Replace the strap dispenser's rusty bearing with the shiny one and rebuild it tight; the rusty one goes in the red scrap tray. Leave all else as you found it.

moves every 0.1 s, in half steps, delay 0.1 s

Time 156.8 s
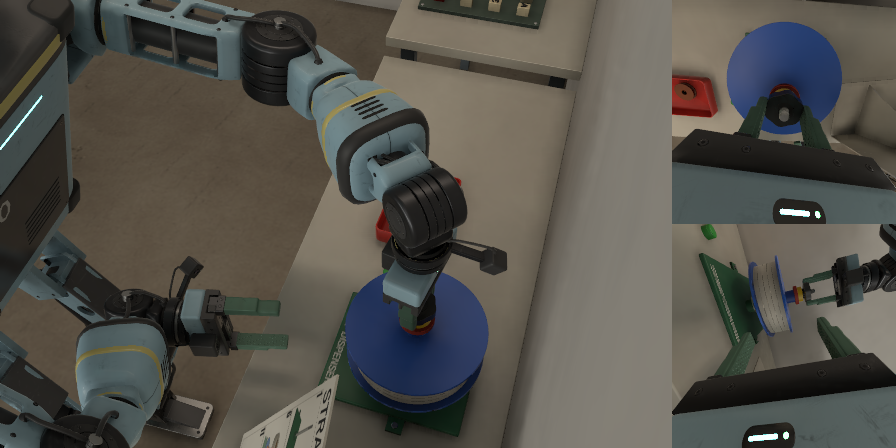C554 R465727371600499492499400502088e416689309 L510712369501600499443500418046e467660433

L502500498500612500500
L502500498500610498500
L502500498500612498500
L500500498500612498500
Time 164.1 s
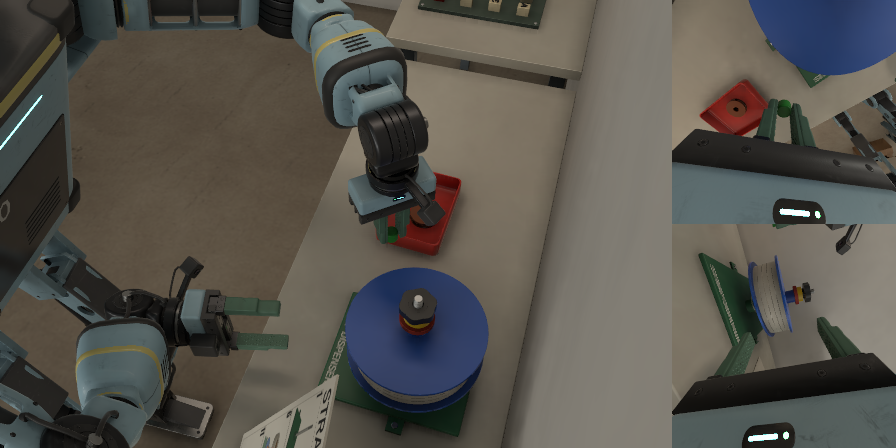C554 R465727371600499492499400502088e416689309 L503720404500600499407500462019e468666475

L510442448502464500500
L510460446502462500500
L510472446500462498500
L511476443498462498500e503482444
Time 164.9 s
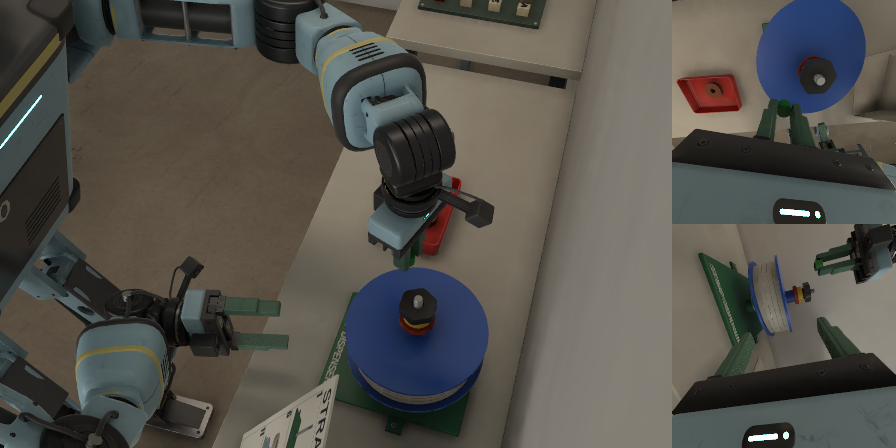C554 R465727371600499492499400502088e416689309 L508703381500600500441500419019e470657450

L510478446500464498500
L508486454498470498500
L506496464498476500500
L505512480500484500500
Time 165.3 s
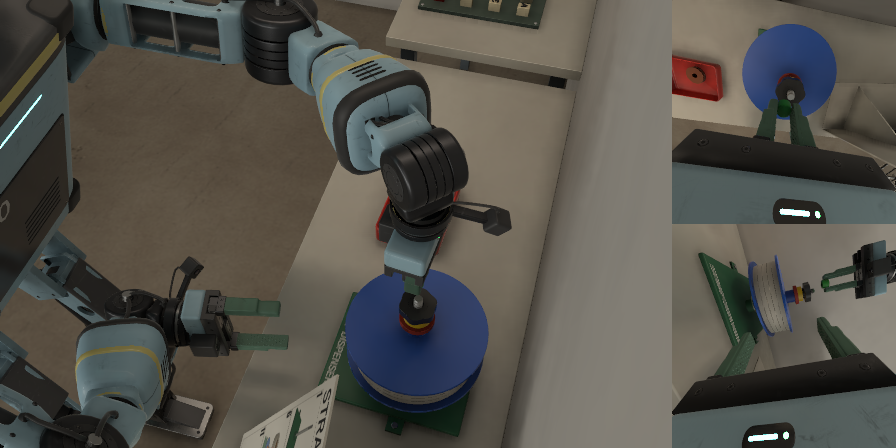C554 R465727371600499492499400502088e416689309 L510699370501600499463500407019e468654437

L504522490
L500520498500498498500
hold
hold
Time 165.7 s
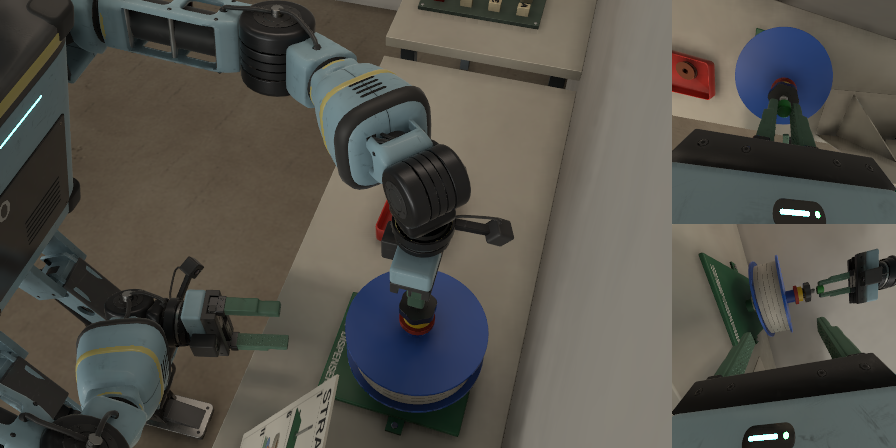C554 R465727371600499492499400502088e416689309 L510702368501600500468500405019e467655433

hold
L502506498
L502512498
L500514498
L500512500
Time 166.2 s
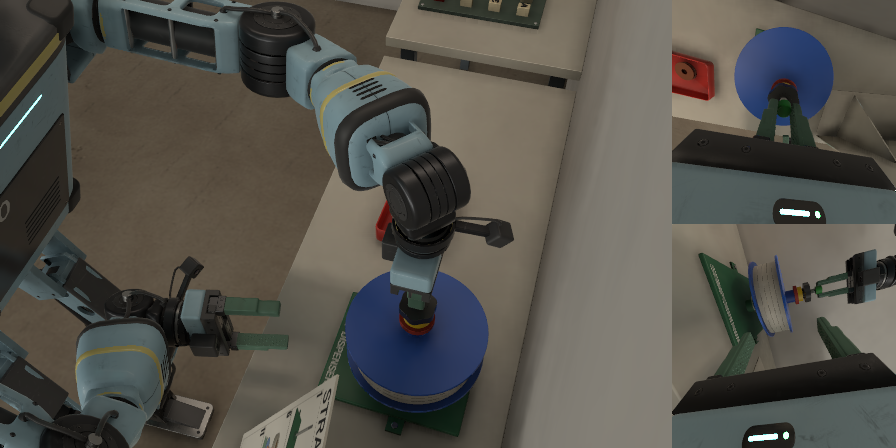C554 R465727371600499492499400502088e416689309 L510704368501600500468500405019e467656433

L500508500
hold
hold
L500508500
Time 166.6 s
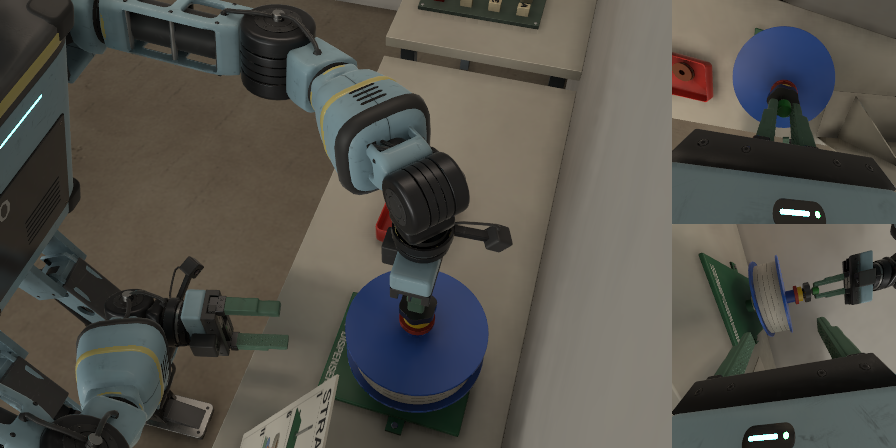C554 R465727371600499492499400502088e416689309 L510705368501600500468500405019e467657433

L500514500
L500518500
L500520500
L500520500
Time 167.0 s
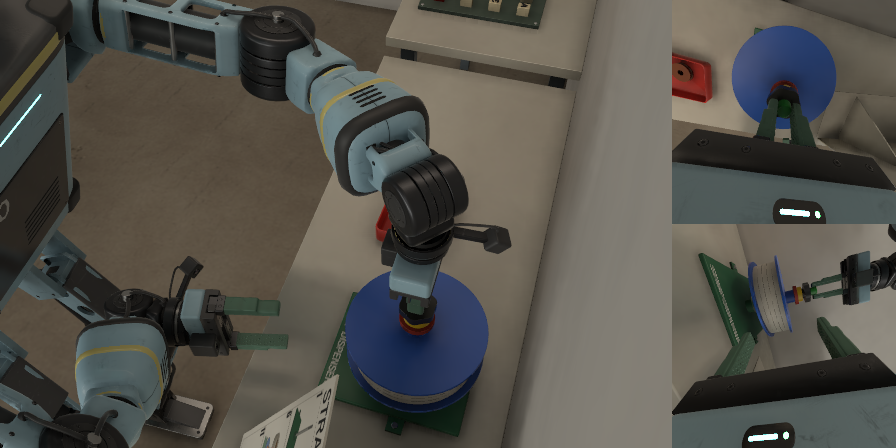C554 R465727371600499492499400502088e416689309 L510706368502600499468500405019e467657433

hold
L500514498
L500508498
L500500498500500502500
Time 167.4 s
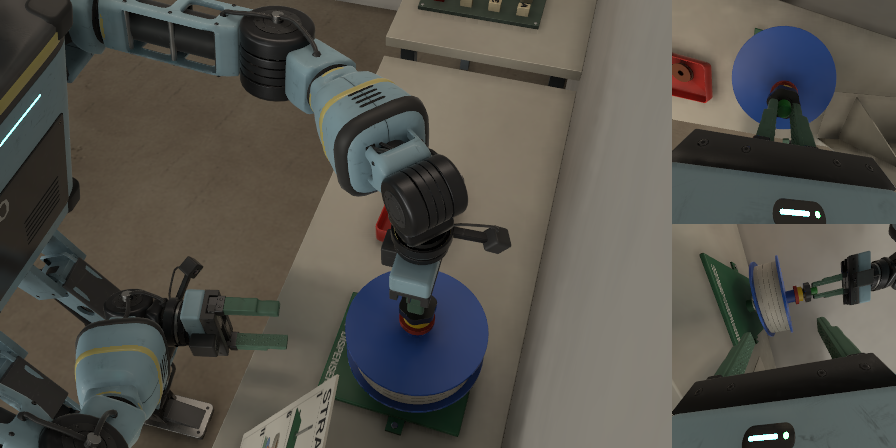C554 R465728371600499492499400502088e416689309 L510706368502600499468500405019e467658433

L500494498
hold
hold
hold
hold
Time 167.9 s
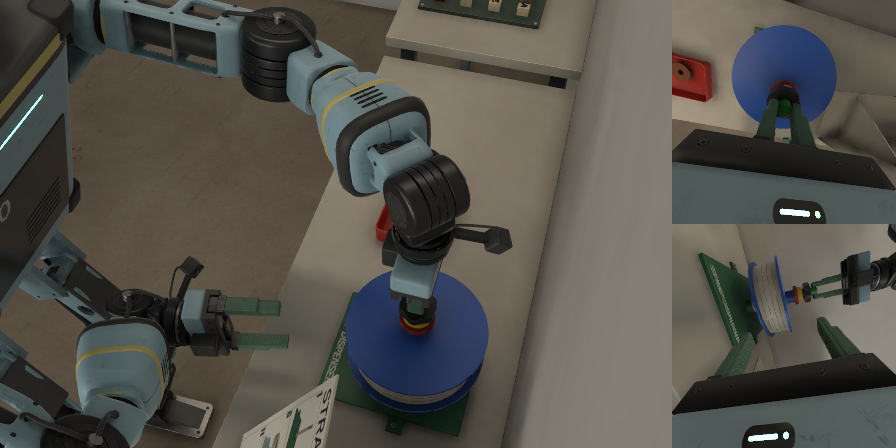C554 R465727371600499492499400502088e416689309 L510706368501600500468500405019e467658433

L500496500
L500498500500500500523
L500500500
L500502500
hold
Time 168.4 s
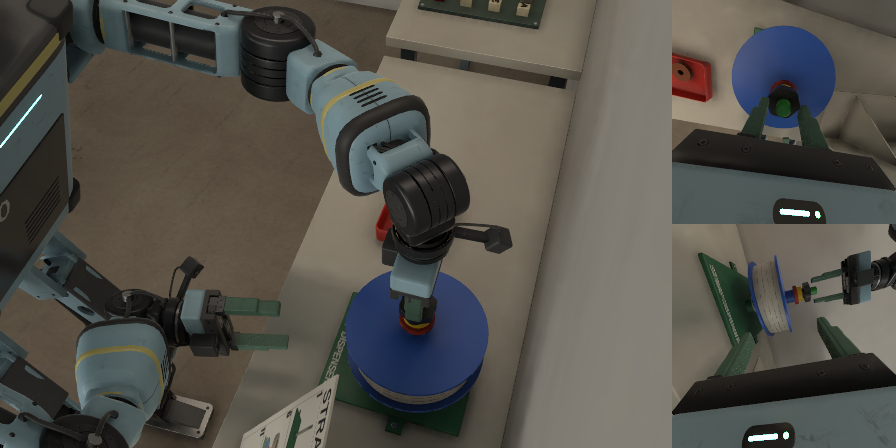C554 R465727371600499492499400502088e416689309 L510706368501600499468500405042e467657433

L500498500500500500538
L500486500
L500470502
L498446504e504466506
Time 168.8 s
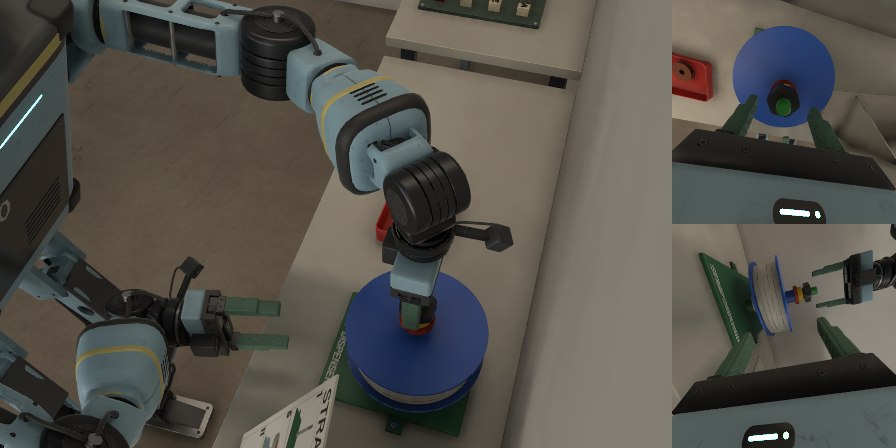C554 R465727371600499492499400502088e416689309 L510704368501600499468500405077e467657433

L494430510
L483438531
L472454551
L463468572
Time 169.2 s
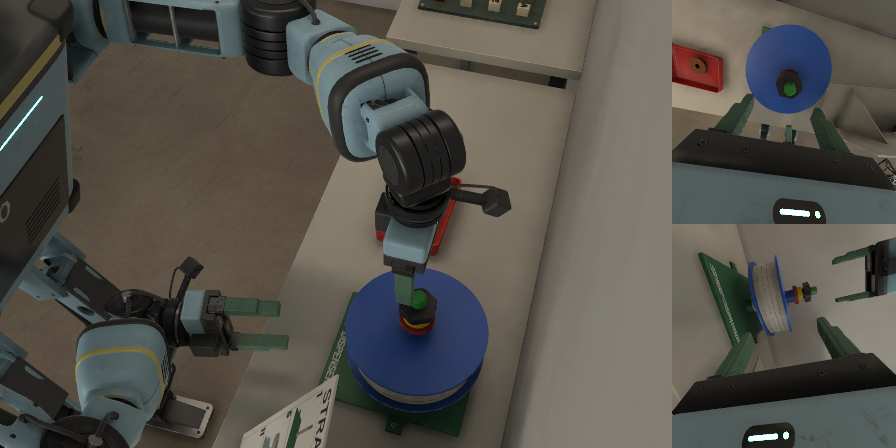C554 R465727371600499492499400502088e416689308 L508691373501600499468500405080e469650437

L456474584e511498604
L450478590e505482608
L450478588e497480604
L452480586e490478599
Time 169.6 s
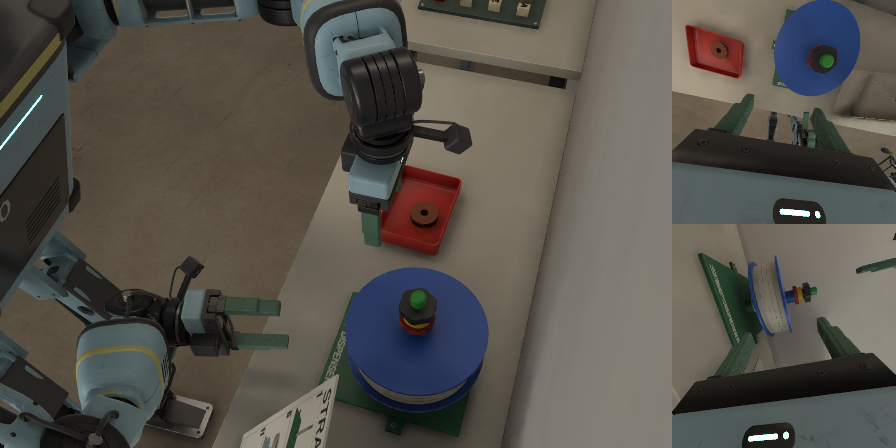C554 R465727371600499492499400502088e416689309 L498685391502600499468500405080e471649459

L456482580e484474591
L465486562
L478490539
L491498518
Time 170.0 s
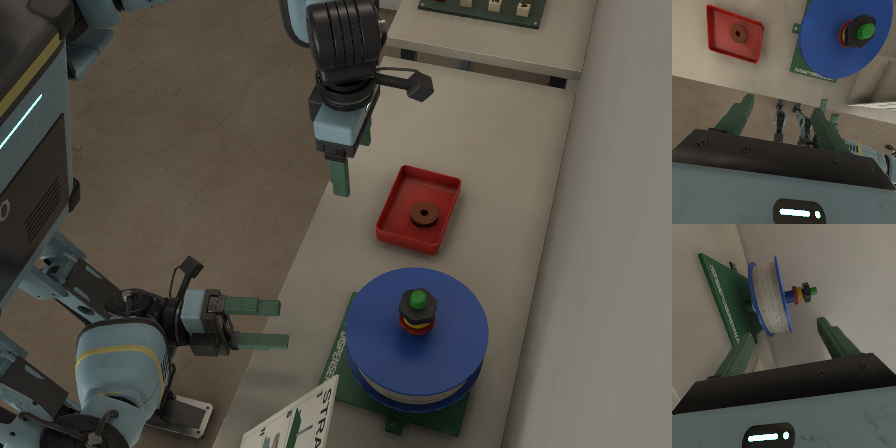C554 R465727371600499492499400502088e416689309 L490682406502600499468500405080e468644478

L496500506
hold
hold
hold
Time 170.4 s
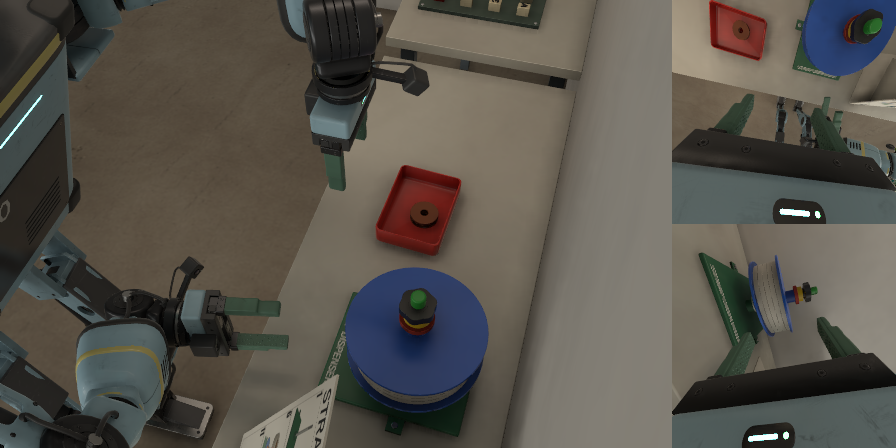C554 R465727371600499492499400502088e416689309 L489682407501600499468500405080e467644480

hold
hold
hold
hold
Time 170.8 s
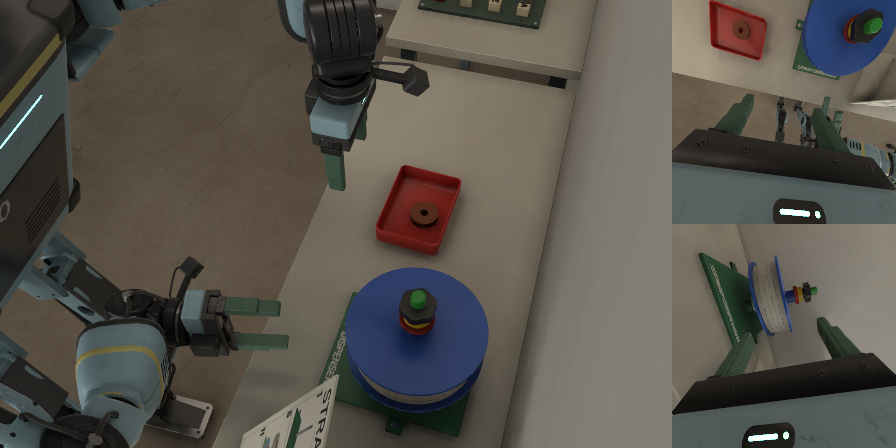C554 R465727371600499492499400502088e416689309 L489682407501600499468500405080e467644480

hold
hold
hold
hold
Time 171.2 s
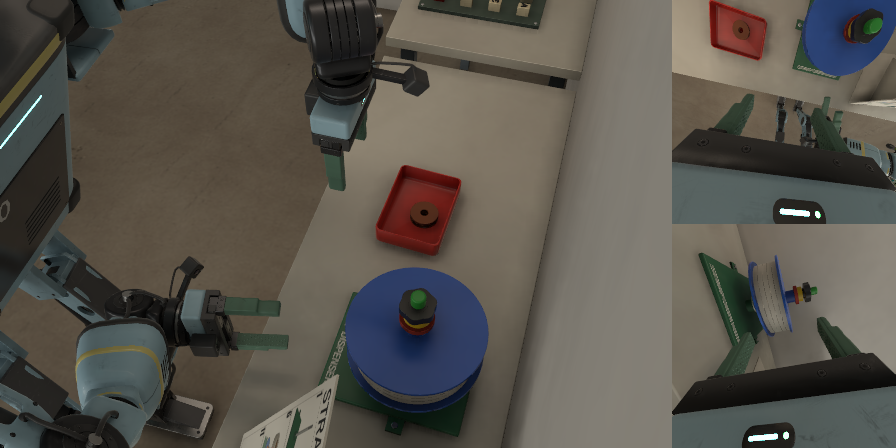C554 R465727371600499492499400502088e416689309 L489682407501600499468500405080e467644480

done
